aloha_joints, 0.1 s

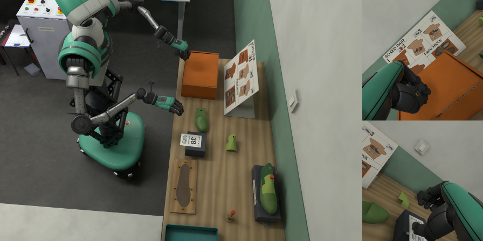R joints 3 58 -22 128 -9 -57 70, 503 -275 202, 55 -8 -83, 82 -14 56, 36, tips 15 21 124, 21 72 126, 4 72 125, -13 73 121, -27 75 109. L joints 55 53 -66 119 23 -61 60, 523 124 204, 30 -5 -95, -93 18 -31, 0, tips 12 -41 122, 22 -47 124, 4 -50 126, -13 -51 121, -27 -53 109. Torso joints 368. Base. Camera 529 -1245 1513, 0 57 -82, 100 6 4
[0.954, 0.929, -1.150, 2.073, 0.404, -1.061, 1.041, 0.00, 0.012, -0.041, 0.122, 0.022, -0.047, 0.124, 0.004, -0.050, 0.126, -0.013, -0.051, 0.121, -0.027, -0.053, 0.109, 0.058, 1.019, -0.376, 2.233, -0.152, -0.991, 1.218, 0.37, 0.015, 0.021, 0.124, 0.021, 0.072, 0.126, 0.004, 0.072, 0.125, -0.013, 0.073, 0.121, -0.027, 0.075, 0.109, 0.368, 0.000, 0.000, 0.000]

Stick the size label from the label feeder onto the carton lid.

[0.954, 0.929, -1.150, 2.072, 0.404, -1.061, 1.041, 0.00, 0.013, -0.042, 0.122, 0.023, -0.050, 0.125, 0.004, -0.049, 0.126, -0.013, -0.051, 0.121, -0.027, -0.053, 0.109, -0.255, 1.000, -0.232, 2.152, -0.586, -0.710, 1.507, 0.37, 0.015, 0.022, 0.124, 0.021, 0.072, 0.126, 0.004, 0.072, 0.125, -0.013, 0.073, 0.121, -0.027, 0.075, 0.109, 0.368, 0.000, 0.000, 0.000]
